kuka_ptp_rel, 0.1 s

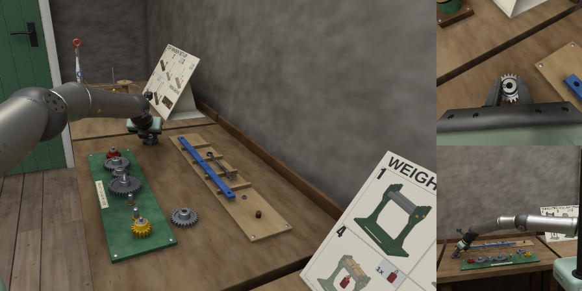R joints -67 81 -37 36 63 31 146, 517 737 30, 32 61 -72, 88 -47 0, 27. Torso joints 504. Base. Camera 267 -260 496, 43 79 -44, 89 -44 7

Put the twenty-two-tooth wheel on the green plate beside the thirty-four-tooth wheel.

PTP_REL {A1 -0.17, A2 -0.74, A3 -0.03, A4 0.58, A5 -0.14, A6 0.26, A7 -0.04}
GRIP(0.0)
